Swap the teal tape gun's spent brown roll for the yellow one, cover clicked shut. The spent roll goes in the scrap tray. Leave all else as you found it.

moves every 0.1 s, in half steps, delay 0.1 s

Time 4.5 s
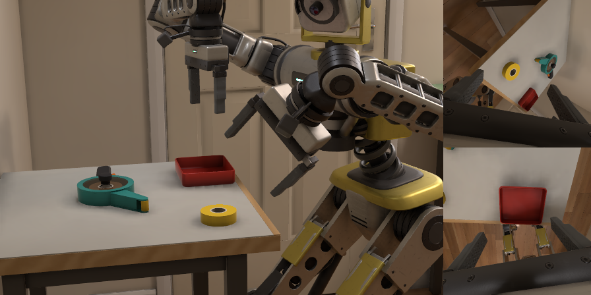C515 R492574618500600500456500590110e469531686 L509580531443571541442430542110e606569526

L409522537508508508500e427522488
L412518543502510506500e426510491
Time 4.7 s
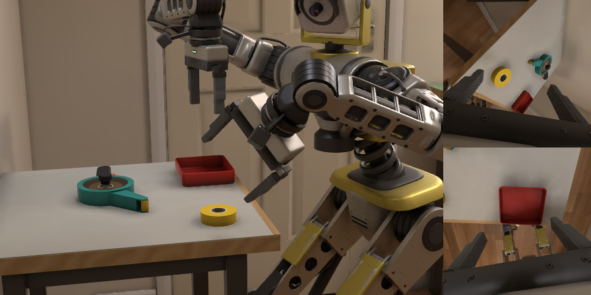C515 R491574618500600500456500590110e469531686 L499583535442568544445427540110e598573524

L414514548497510503500e425496493
L417508551494510502500e427490497
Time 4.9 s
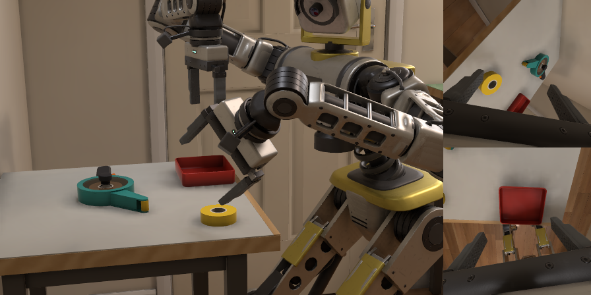C515 R491574618500600500456500590110e469531686 L489585540443567547448426542110e590574523

L424506550492510501500e428484500
L432504549489510500500e432476503
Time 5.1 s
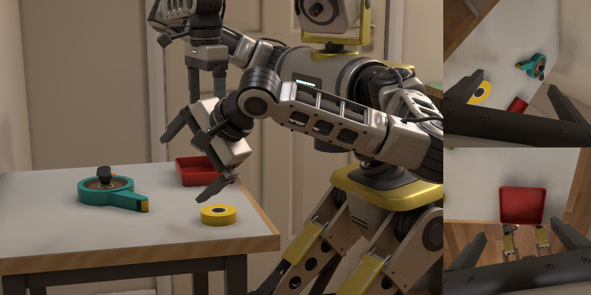C515 R491574618500600500456500590110e469531686 L481585545444568548450426546110e581573523

L439502546486508502500e441474506
L446500541486506502500e447472508
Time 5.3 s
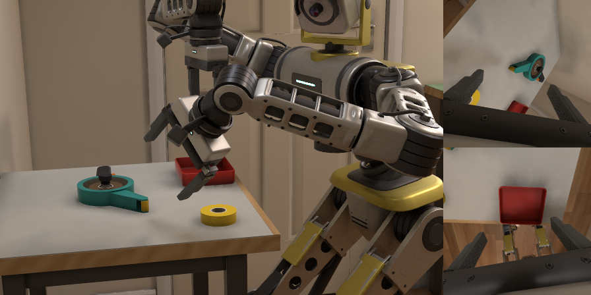C515 R491574618500600500456500590110e469531686 L473586551446570547452429551110e573571523

L454500535486506502500e451468508
L461498530486506502500e459470511
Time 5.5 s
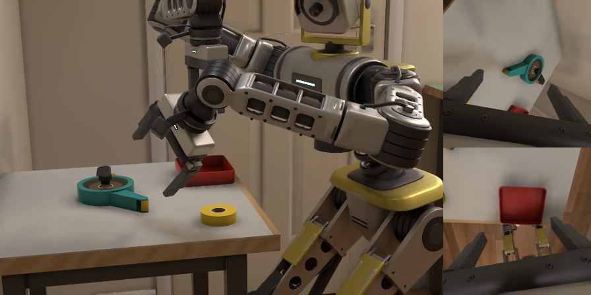C515 R491574618500600500456500590110e469531686 L468586555446572544454431556110e567568524

L468498522486506502500e465472511
L473496518487504501500e474474509
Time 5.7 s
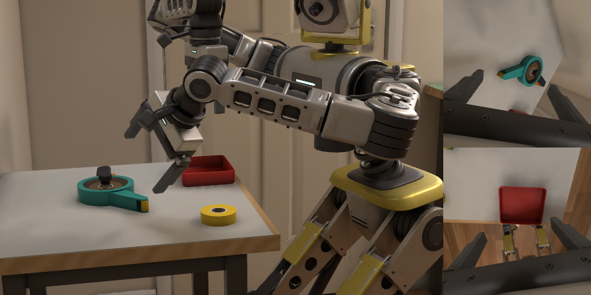C515 R491574618500600500456500590110e469531686 L464585558447574541455434561110e563564525

L480498513489502500500e482478508
L487498510492500501500e487482506
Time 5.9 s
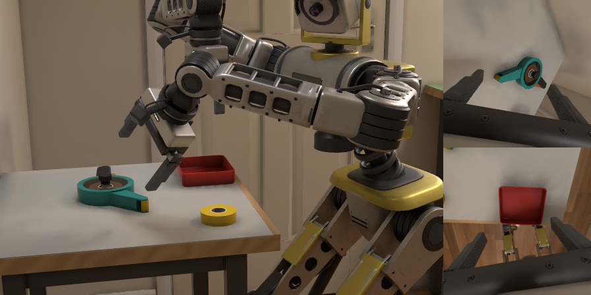C515 R491574618500600500456500590110e469531686 L461585560447576539456437564110e560561526

L493498505
hold
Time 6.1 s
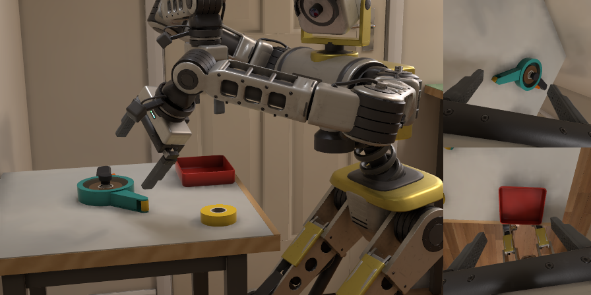C515 R491574618500600500456500590110e469531686 L460585561447577537457438566110e558559527

hold
hold
R488506492498498501460 L494510511500502500460
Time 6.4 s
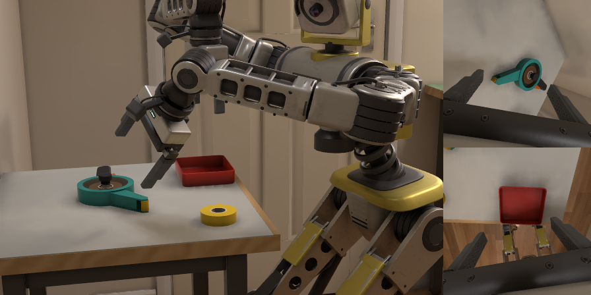C515 R491574618500600500456500590110e469531686 L460585561447576537457438566110e558559527

R471512484499496503460 L486524528500502500460
R449524472498494505460 L477542547500500500460
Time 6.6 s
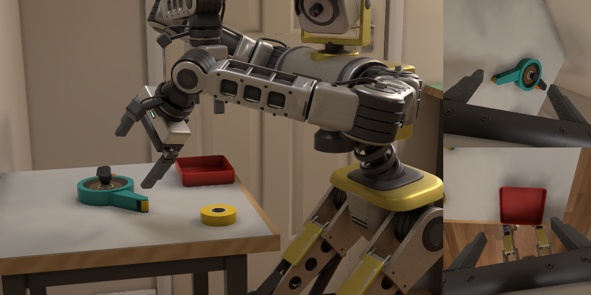C515 R491574618500600499456501590108e469531686 L459586561447576537457438566108e557559527

R432532460496492506473 L473550558500500500460
R423536453496490506500 L476544550500500500460
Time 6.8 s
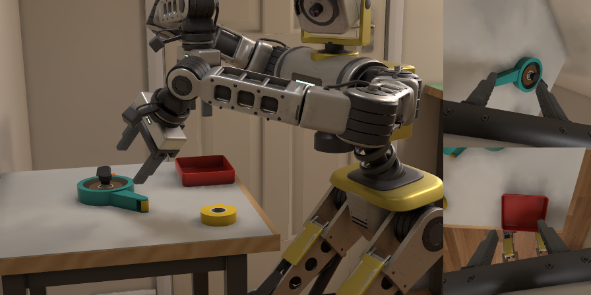C515 R486577615498600499454500589068e468533684 L457590566447576537457438566068e555561528

R418536452497488508500 L482530534500500500462
R418536452495488509500 L493514518
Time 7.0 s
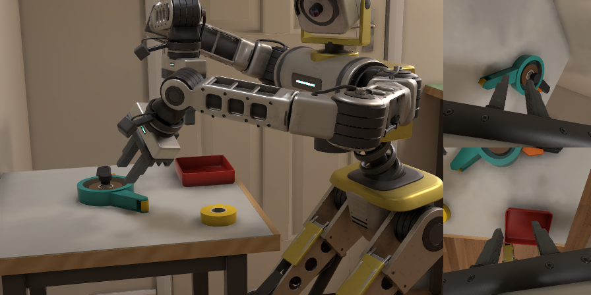C515 R477581610497600498451501587050e467537682 L454595572447577537457439566028e551562530

R420536452494488507500e500520474
R420536452494488507500 L500500500
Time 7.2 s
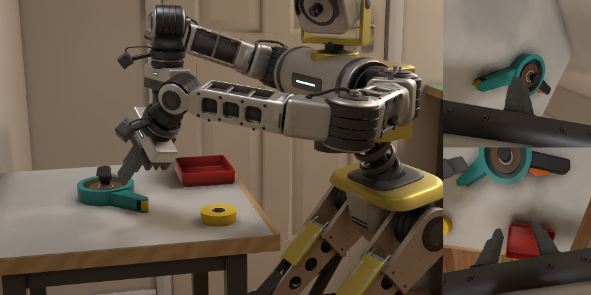C515 R468584605494600496447500585050e466540678 L453597574447577537457439566000e550563530

R418536452493490509500
R420536452495490509500
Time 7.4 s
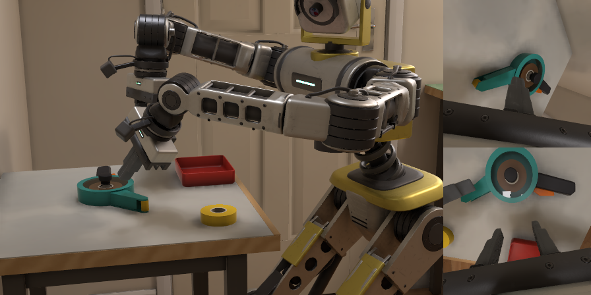C515 R460588600492599494443501582050e467542675 L453597574447577537457439566000e550563530

R426534454495490509500
R444526466496492506500
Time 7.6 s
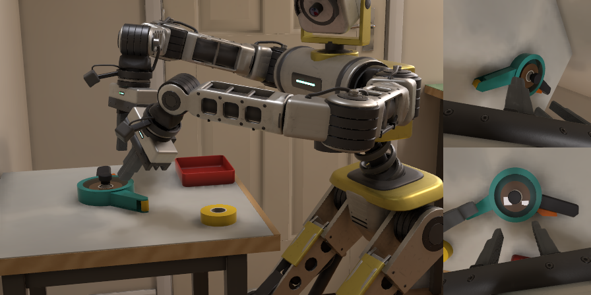C515 R451592595489599492440500580050e467545670 L453597574447577537457439566000e550563530

R462516477495494504500
R480506489
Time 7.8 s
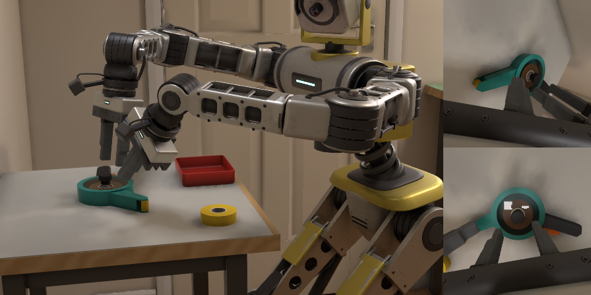C515 R445596591488599490438500578050e468548666 L453597574447577537457439566000e550563530

R494502496
hold
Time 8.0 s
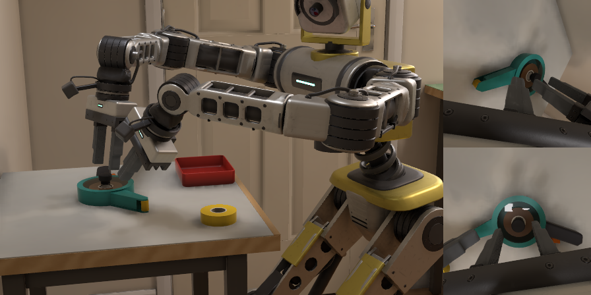C515 R442596590487599489437501577050e469549665 L453597574447577537457439566000e550563530

hold
R498512501 L495514504
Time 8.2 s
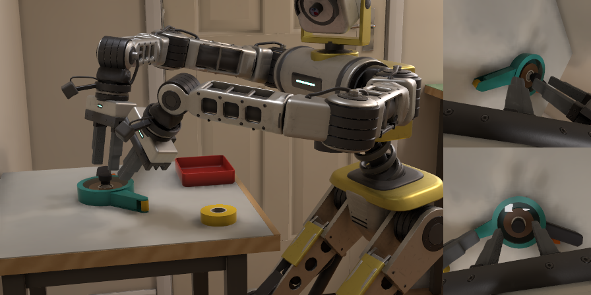C515 R442596590487598489437501577050e469549665 L453597574447577537457439566000e550563530

R497522499 L491530508
R497530499 L491534508
